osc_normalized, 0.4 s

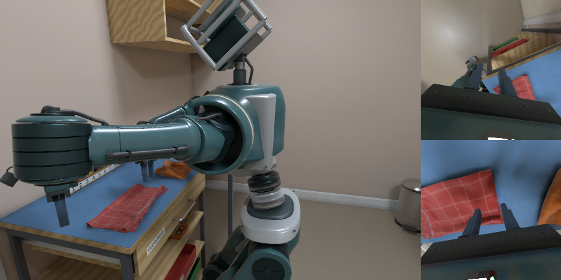R 445 -141 859, 0 4 -100, 3 -100 -4, 42. L 409 321 953, 0 -1 -100, 77 -64 1, 34. Base. Camera -110 754 1303, 28 -92 -27, -96 -29 -2

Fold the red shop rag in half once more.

[0.013, 0.007, -0.013, 0.005, 0.002, -0.041, 0.18, 0.009, 0.030, 0.005, 0.000, 0.000, 0.000, 0.38, 0.000, 0.000, 0.000]
